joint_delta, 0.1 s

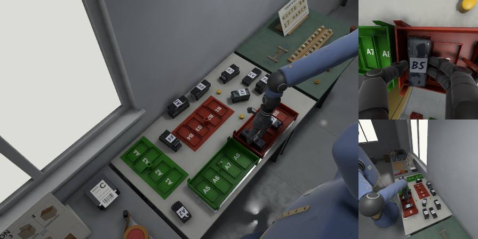R joints 98 61 -125 129 -54 -6 -125, 523 -281 53, -3 24 -97, 10 -97 -24, 48, tips 0 -36 177, 15 35 178, -15 35 178. Torso joints 755. Base. Camera 153 425 1402, 44 -31 -84, -64 -76 -6

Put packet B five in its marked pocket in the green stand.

R502502501501498502504503t500498500i500502500m500503500 B500500500
